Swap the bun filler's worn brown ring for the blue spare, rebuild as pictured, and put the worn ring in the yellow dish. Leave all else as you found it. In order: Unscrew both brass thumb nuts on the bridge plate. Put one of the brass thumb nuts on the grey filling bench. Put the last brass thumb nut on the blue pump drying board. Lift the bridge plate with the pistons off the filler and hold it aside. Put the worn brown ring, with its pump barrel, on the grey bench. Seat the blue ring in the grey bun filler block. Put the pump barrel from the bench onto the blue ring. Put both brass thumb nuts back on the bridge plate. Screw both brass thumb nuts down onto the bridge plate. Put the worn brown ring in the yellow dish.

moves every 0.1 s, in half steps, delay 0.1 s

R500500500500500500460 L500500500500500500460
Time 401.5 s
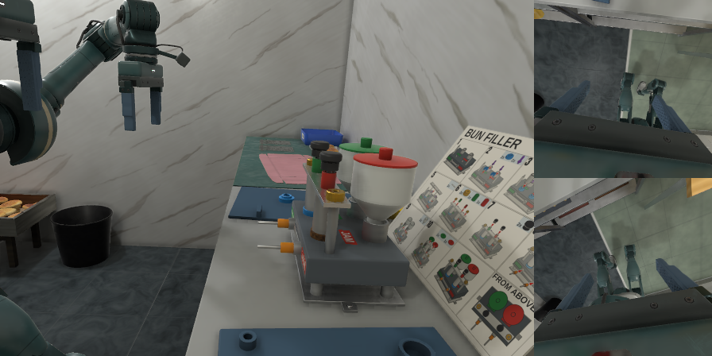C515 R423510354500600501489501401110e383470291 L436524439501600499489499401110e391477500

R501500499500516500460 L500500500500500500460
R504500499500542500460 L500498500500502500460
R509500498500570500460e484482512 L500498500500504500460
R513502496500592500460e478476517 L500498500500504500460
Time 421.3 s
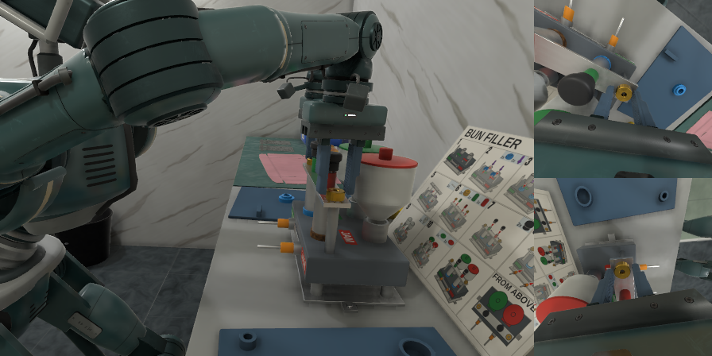C515 R529536378500600501400500506032e480494322 L528536435500600499492501600032e475486487

R499500501500614500500 L500500500498614504500
R500500500499616499500 L499500499498618504500
R500500500499616501500 L499500499500618503500
R499500501500616500500e490478507 L500500500499616501500e507514502
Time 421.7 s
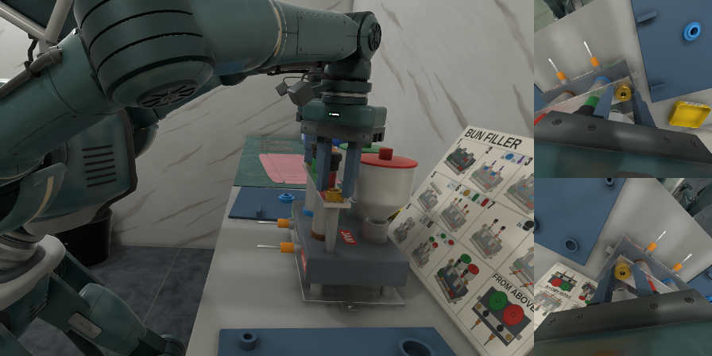C515 R529536378500600501439499579032e478491323 L528536435499600500571501570032e477490488

R499500501499614499500 L500500500500616503500
R499500499499614499500 L499498501500616503500
R500500497500616500500 L500500500500616503500
R500500500500616500500 L501502501499616501500
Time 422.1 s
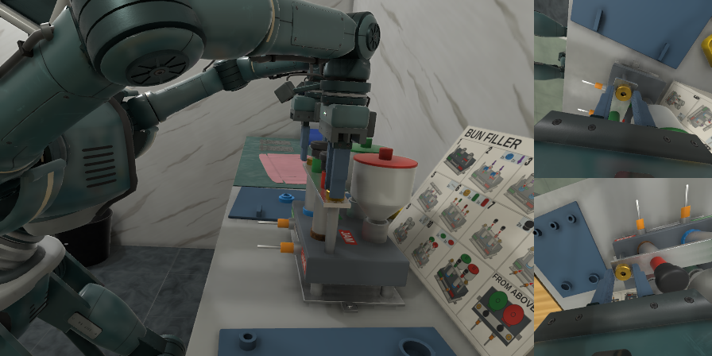C515 R529536378500600501521499598032e476487324 L528536435499600501600501491032e479493488

R499500501499614501500 L500500500498616504500e504510502
R499500501497614500500 L500500500500614503500
R500500500499614499500 L500500500499614501500
R500500500499616499500 L500500500500616503500
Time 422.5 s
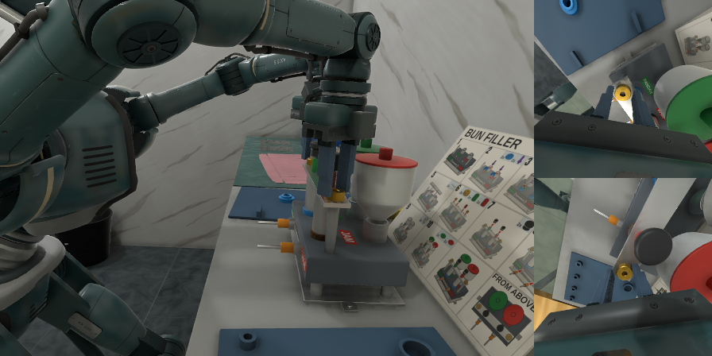C515 R529536378500600500588500547032e474483326 L528536435500600501557501418032e480496489

R500500500500614500500 L500500500500616503500
R499500499500598500487 L500500497500600503487
R499498499500516500500 L500500500500516500500e499496501
R499498499499428501500 L500500500501428499500
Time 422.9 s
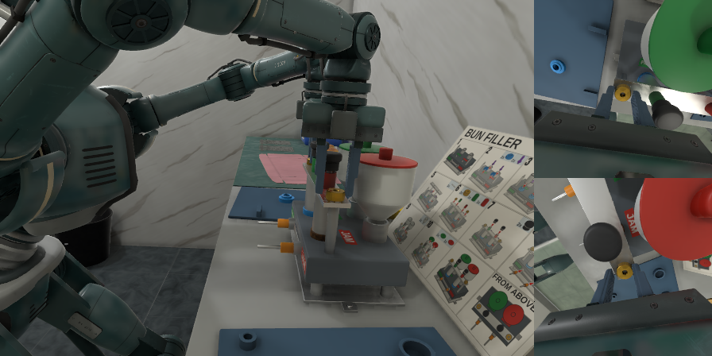C515 R530536378501600500600499492025e473480328 L528536435501600502504502400027e481498490

R493498501500386503500 L500500500500388497500
R493498501500378503500 L500500500500380497500
R491498502500378503500 L499500499500378497500e493482495
R491498502501378504500 L499500499502380496504
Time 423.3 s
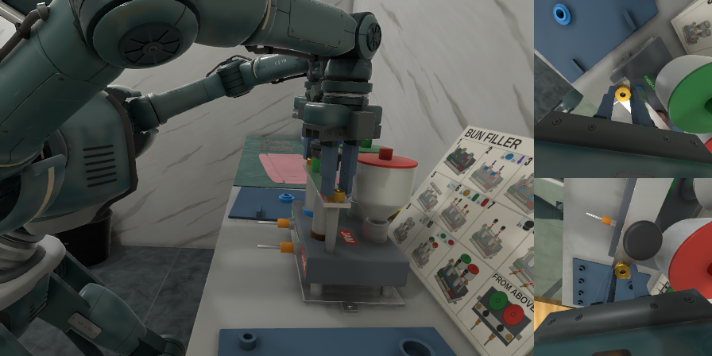C515 R530536378501600500571499570025e476485325 L528536435499600501579502438026e480495489

R491498502501376504500e507518493 L499500499502380496500
R491498502501376504500 L499500499500380497500
R490498501498380504500 L499500499500382494500
R492498500498378504500 L499500499502382496500e489478499
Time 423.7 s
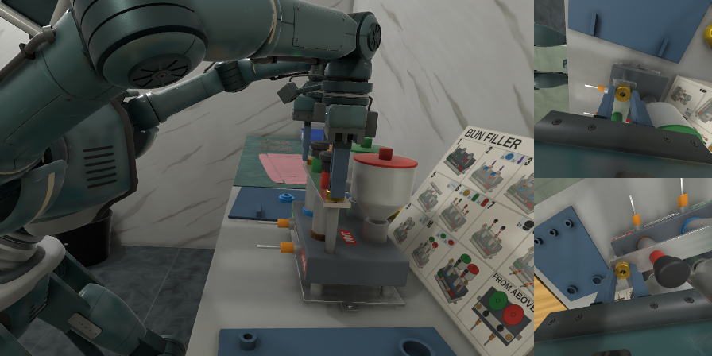C515 R530536378502600500489500599025e477489323 L528536435498600500597502524027e478492488

R492498500498378504500 L499500499502382496500
R492498500498376504500 L499500499502380496500
R492498500498376504500 L500500500502380496500
R492498500500378503500e506514497 L500500500503382497500
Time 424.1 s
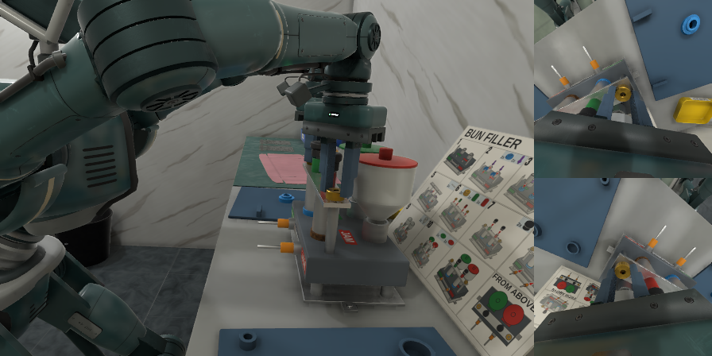C515 R530536378501600500415501553025e479494322 L528536435498600498543503590026e476488488

R493496498500378503500 L500500500504380496500
R493496498498378504500 L500500500504380496500e487472488
R493496498498378504500 L500500500503380497500
R493496498498378504500 L500500500503382497500
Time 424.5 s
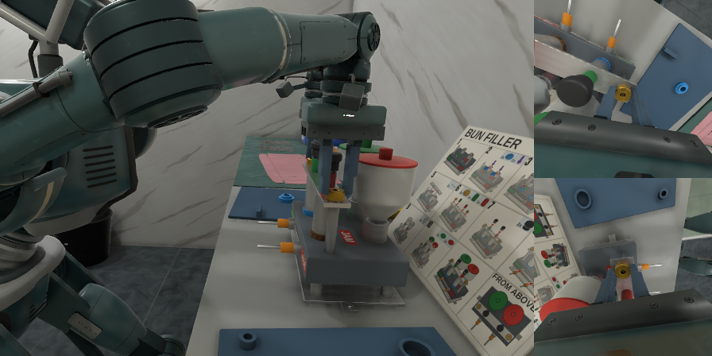C515 R529536378501600500406501466025e481497322 L528536435500600498455502589026e473483486

R493496498498378504500 L500500500503382497500
R496496498498378504500 L500500500501382499500e485472481
R496496498500378503500 L501500501501380499500
R496496498500378503500e503508500 L500500503501380499500
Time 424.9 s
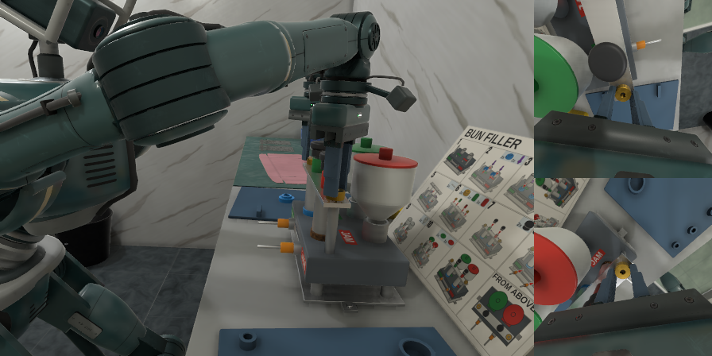C515 R529536378501600500467501406025e482500322 L528536435501600499402501521026e470477483

R496496498500376503500 L500498503503380497500
R496496498500384503500 L500498503503388497500
R496496498499428501500 L500498503503432497500
R496496501499474501500 L500498503503476497500
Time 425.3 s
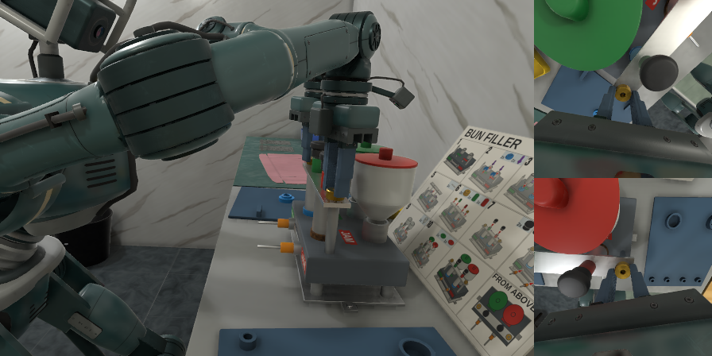C515 R529536378501600501540500408025e483502322 L528536435500600499414500449026e468474479

hold
hold
R499498501500500500500
hold
hold
hold
R500500500500500500500
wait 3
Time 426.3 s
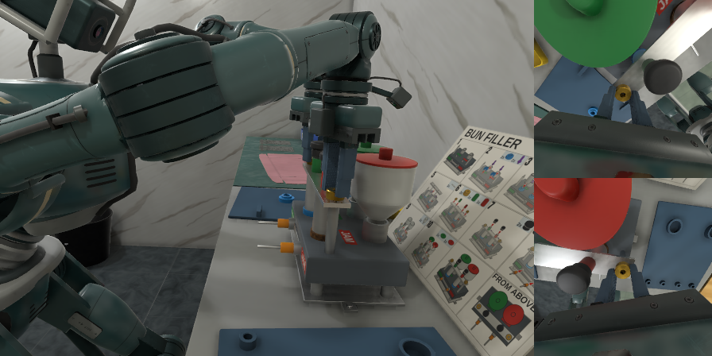C515 R529536378501600501541500409025e483502322 L528536435501600500415500447026e468474478

R499500501500506500510 L500500503501510499510
R497498500499546501508 L500500503501552499506
R496498501499592501500 L499500499500596500500e516526526
R499498501500614500500 L500500497499616501500
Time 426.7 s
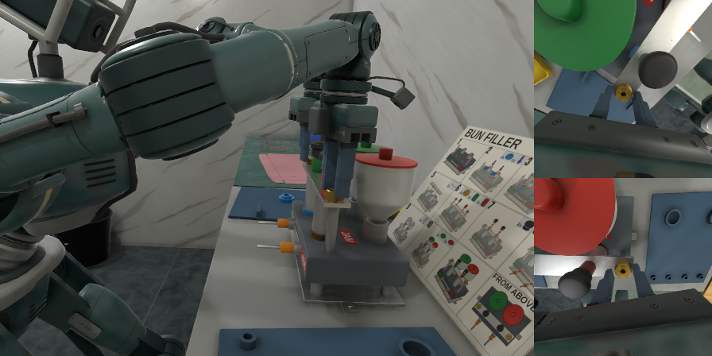C515 R529536378500600500508500400033e483502322 L528536435502600500402501482032e469476482

R500500500499618499500 L500500500500618503500
R501500499499618499500e493480501 L500498500500616503500
R500500500500620500500 L499500499499620501500
R500500500501620499500 L500500500499620501500
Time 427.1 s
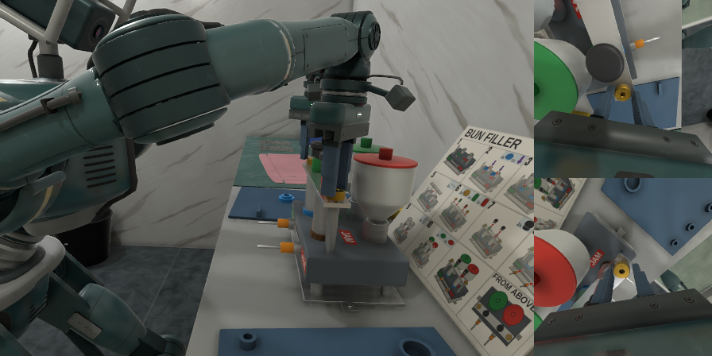C515 R529536378500600500427500432033e481498322 L528536435501600499424501566032e473482486

R500500500499618499500 L500500500500618503500
R500500500499616499500 L501500499500618503500e510518505
R501500501499618499500 L500502500499620501500
R500500500500618500500 L499500499499620501500
